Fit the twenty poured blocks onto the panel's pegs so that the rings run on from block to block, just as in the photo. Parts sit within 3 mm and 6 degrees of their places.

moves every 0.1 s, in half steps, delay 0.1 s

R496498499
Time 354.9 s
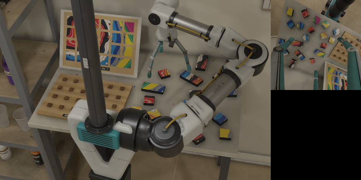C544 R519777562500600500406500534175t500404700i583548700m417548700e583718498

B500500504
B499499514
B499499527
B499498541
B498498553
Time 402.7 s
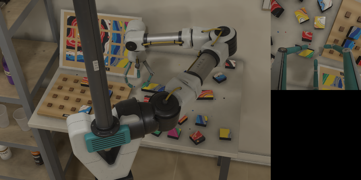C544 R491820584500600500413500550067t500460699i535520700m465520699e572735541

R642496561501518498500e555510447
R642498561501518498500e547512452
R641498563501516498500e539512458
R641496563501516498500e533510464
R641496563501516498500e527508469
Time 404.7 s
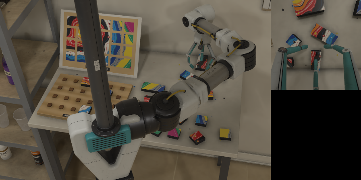C544 R565828618500600497428502569067t500460699i535520700m465520699e583741530

R500528506484500505500
R499524502
R497516497
R495510484
R492502472
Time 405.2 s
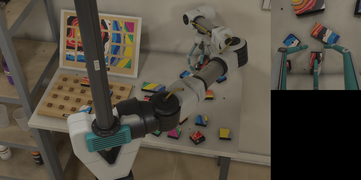C544 R565833619497599490428505569067t500460699i535520700m465519699e579742535

R492502461m500501500
R491502457
R489502456m501500501
R489500456m502500501
R492490466503500499500
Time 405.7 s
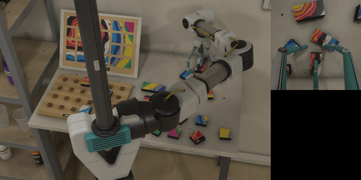C544 R563833612498600491428504569069t500460699i535520700m463521699e584742529

R494480479509498499500t500496501i503502500m500501501
R496472505514484496500t500493500i506504500m495503500e511492485
R498468531516468497500t500494500e497490503
R498474556513446498500e475488530
R502484572509430499500
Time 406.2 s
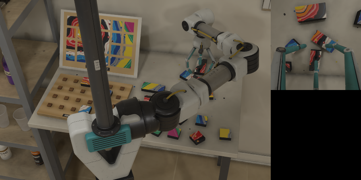C544 R563829613500600498422501562081t500453699i540524700m460524700e587742525

R504494573504432499500m499500500
R505498563502446501500
R503500541500466500500
hold
R500496506
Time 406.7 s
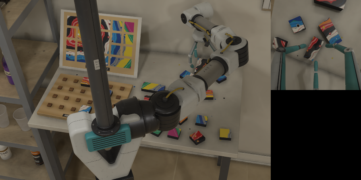C544 R564829625500600499405500530082t500453699i541524700m459524700e579741534

hold
hold
hold
R497516501
R498532506
R498542506500498500500
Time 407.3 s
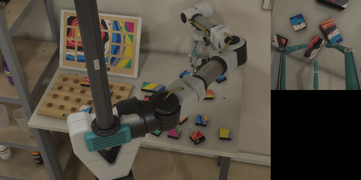C544 R564831626500600500404500528082t500453699i541524700m459524700e578742536

R499538504t500503500i498498500m502498500
R498524499t500508500i493496500m507496500
Rt500512500i490494500m510494500
Rt500502500i498499500m502499500
Rt500506499i493496499m507496499
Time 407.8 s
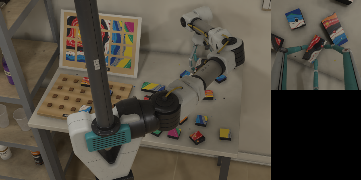C544 R564836627500600499404500528065t500461700i533520700m466520700e577744537

Rt500507498i492495498m508495498
R499492497t500508499i491494498m509494498
R499472497t500509499
R497446495i497494499m503494499
R484422491503496499500t500508499i499494500m501494500e506470496
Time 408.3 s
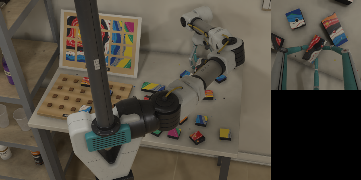C544 R564834627500600500404500528057t500462699i527519698m472519698e577743537

R464412482501492498500i499493500e508466490
R430422469500478500500
R399442456500460500500
R380464450500440500500i500494499m500493499
R372480448500424500500
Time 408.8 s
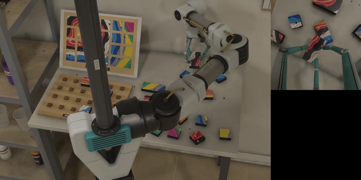C544 R554822623500600500401500515057t500462699i528518699m472518699e579738534

R376490449500414500500e493496508
R380494448498408499500e487496513
R386496450498406499500t500509499i501493500m499494500e484494516
R388496451498406499500e482496517
R387496452499406502500e479498520
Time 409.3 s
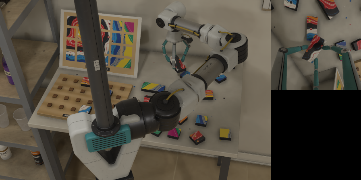C544 R530820614501600500409501459058t500461699i528517699m472518699e578737535

R387496452499406502500e476494522
R387498452499406502500
R387498452500406500500
R387498452500408500500
R387498452500408500500
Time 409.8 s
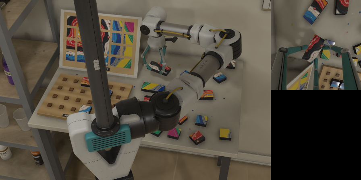C544 R507820604500600500456500410058t500461699i528517699m472517699e572736540

R387496452499408502500
R387496452499406502500
R387498452499406502500e448492536
R387498452500406500500e444490536
R389498453500406500500e439492537
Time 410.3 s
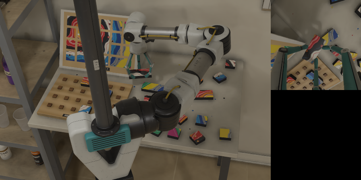C544 R488820597500600500511500401058t500461699i528517699m472517699e565736546

R389496453500406500500e436492536
R389496453500406500500
R387496452499406502500
R384498449499406502500
R378500447499408502500
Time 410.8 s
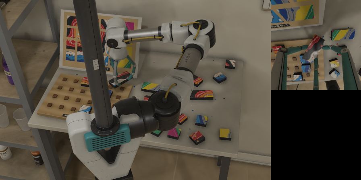C544 R464820587500600500572500430058t500461699i528517699m472517699e549734555

R371500445500418500500e402498535
R367502444502430501500e395498533
R374508448502450501500
R390514456501466503500
R425526467
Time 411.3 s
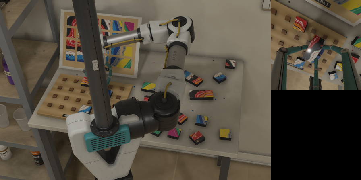C544 R442821579500600500594500466058t500461699i528517699m472517699e533734560

R456534479
R480530489500498500500
hold
hold
hold
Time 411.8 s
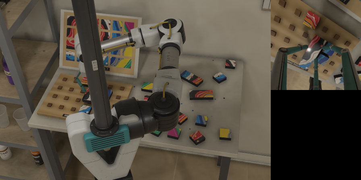C544 R435826576500600500596500471058t500461699i528517699m472517699e524737562

hold
R501510496
R504522495
R504526493
R502522494
R499514496
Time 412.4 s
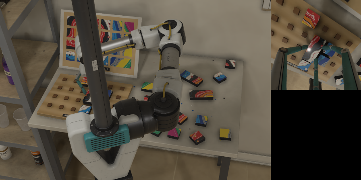C544 R435830575500600500596500471058t500461699i528517699m472517699e525739562

R499510497
hold
hold
hold
Rt500508499i500496500m499496500
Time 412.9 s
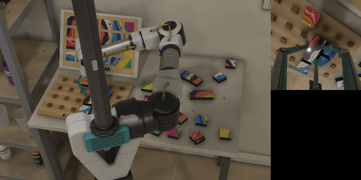C544 R435831575500600500596500471057t500461700i528517699m472517699e524740562

Rt500503500i500499500m500499500
Rt500499500i501500500m499500500
Rt500499500i502501500m499501500
Rt500498500i503501500m497501500
Rt500498500i503502500
Rt500498500i504502500m496502500
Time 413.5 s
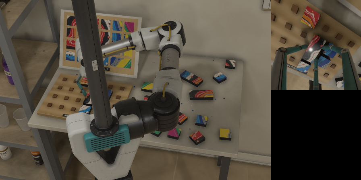C544 R435831575500600500596500471060t500458700i528517699m471517699e524740562

Ri505503500m495502500
Rt500501500
Rt500503500i505503501m496503501
R501494496i504503501
R501476496e503484499
R505454497i503503501e509474497
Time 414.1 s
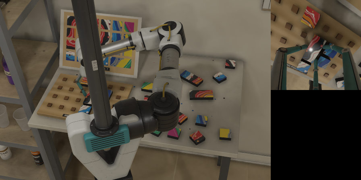C544 R435831575500600500596500471064t500459700i531518699m468518699e524740562

R525440502500504500500e528464492
R550436508500508500500i500501500
R585450515500518500500i501500500m499500500
R613466520500528500500
R634480523500542500500
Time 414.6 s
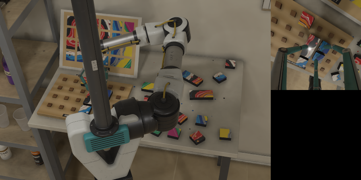C544 R443822577499600500594501466068t500459700i534520700m466520700e535734559

R644490524499554497500e622498456
R646494525499566497500e620500449
R646496525499572497500e620504442
R646498525500576500500e614506436
R647498525500578500500
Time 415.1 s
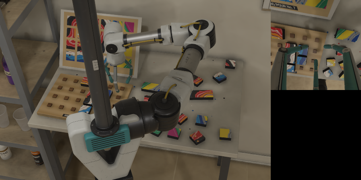C544 R468820582500600500578500437068t500459700i535520700m465520700e554734552

R647496525501578498500
R648498523501578498500
R647500525501578498500
R647498525501578498500
R647498525500578500500
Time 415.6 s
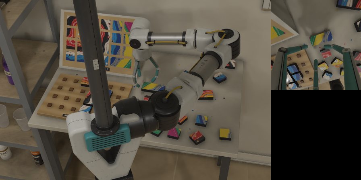C544 R497820587500600500536500407068t500459700i535520700m465520700e574737538

R647496525500578500500
R647498525501578498500
R647498525499578497500
R646498525499578497500
R647496525501578498500
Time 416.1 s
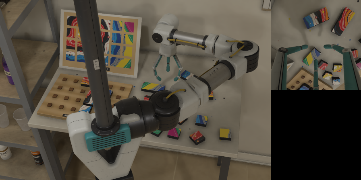C544 R525820592499600500485500401068t500459700i535520700m465520700e588740524

R647496525501578498500
R647496525501578498500
R647498525500576500500
R647498525500570500500
R647498525501560498500
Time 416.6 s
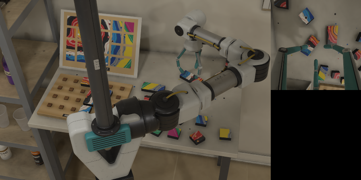C544 R557820598499600500434499425068t500459700i535520700m465520700e595743513

R646504525501548498500
R630516521501534498500
R610528517501522498500
R574540512
R541544505e498502506
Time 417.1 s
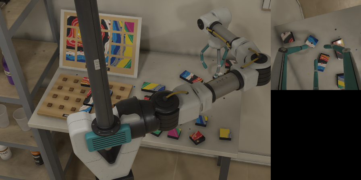C544 R581823603499600499416499445068t500459700i535520700m465520700e596744511

R516534501
R503518499
hold
hold
hold
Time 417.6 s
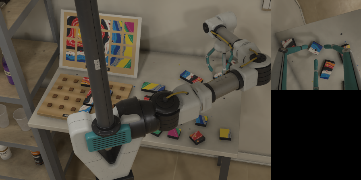C544 R586829604500600500415500447068t500459700i535520700m465520700e596744512

hold
R501516498
R500534500500502500500
R501544498
R498540499
R499524497
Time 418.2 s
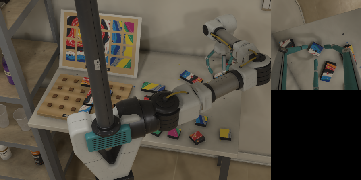C544 R586833604500600499415500448068t500459700i535520700m465520700e595744513

hold
hold
Rt500503500i497498500m503498500
Rt500509500i492495500m507496500
Rt500502500i498499500m502499500
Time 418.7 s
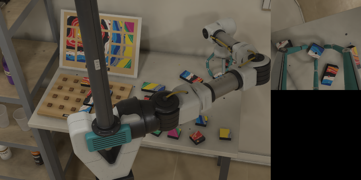C544 R586837604500600500415500448064t500461700i533519700m467519700e595745513

Rt500506498i492495498m508495498
Rt500508498i490494498m510494498
hold
hold
Ri490497498m510497498
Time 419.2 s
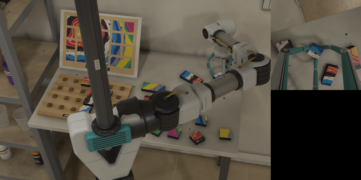C544 R586837604500600500415500448050t500470698i528514699m472515699e595745513

R497492497
R497472497
R495446496
R481420494
R461412491i490498498m510498498
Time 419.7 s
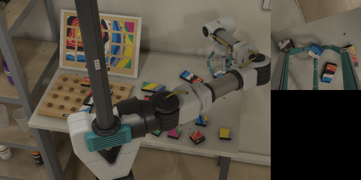C544 R586831604500600500415500448049t500470698i528515699m472515699e595744512

R423422485500502500500
R389442478500506500500t500502500
R362464472500510500500
R350480470500512500500
R344490468500514500500m510498498
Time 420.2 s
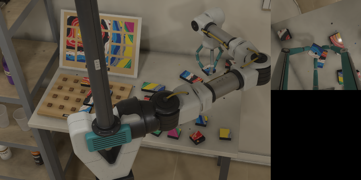C544 R566820601500600500413501451050t500470699i528515699m472515699e595743513

R342496467500518500500i490498498
R342498467499520502500
R344498468499522502500
R344498470499522502500m510499498
R344498470499522502500e456468563
